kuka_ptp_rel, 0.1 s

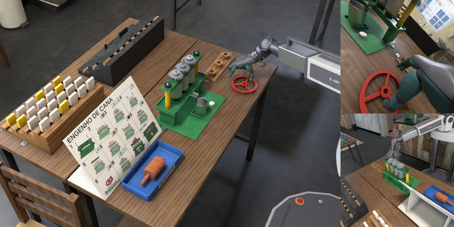R joints 34 74 154 34 -52 -62, 661 -304 55, 0 0 -100, 98 21 0, 93, tips 15 -7 122, 24 101 120, 6 102 123, -9 32 78, -18 32 70. Torso joints 707. Base. Camera 215 1208 1324, 35 -62 -70, -87 -49 0

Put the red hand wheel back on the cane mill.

PTP_REL {A1 0.03, A2 -0.59, A3 2.6, A4 0.50, A5 0.23, A6 -0.99}
GRIP(92.6)
